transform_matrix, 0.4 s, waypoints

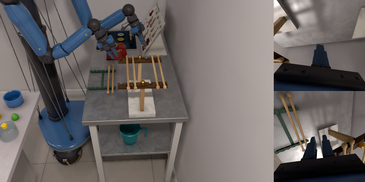R 444 85 204, 38 24 -89, 77 45 45, 20. L 541 290 216, 45 5 -89, -10 100 0, 0. Base. Camera 1102 -927 989, -33 67 -67, 89 45 1
right matrix: -0.510 0.771 0.382 0.444 0.860 0.452 0.235 0.085 0.009 0.449 -0.894 0.204; gripper: 0.020
left matrix: -0.886 -0.099 0.454 0.541 -0.086 0.995 0.049 0.290 -0.457 0.004 -0.890 0.216; gripper: 0.000
base: 0.000 0.000 0.000

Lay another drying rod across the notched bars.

right matrix: -0.508 0.781 0.364 0.378 0.861 0.460 0.216 0.061 0.001 0.423 -0.906 0.062
left matrix: -0.885 -0.099 0.454 0.542 -0.086 0.995 0.049 0.290 -0.457 0.005 -0.890 0.215
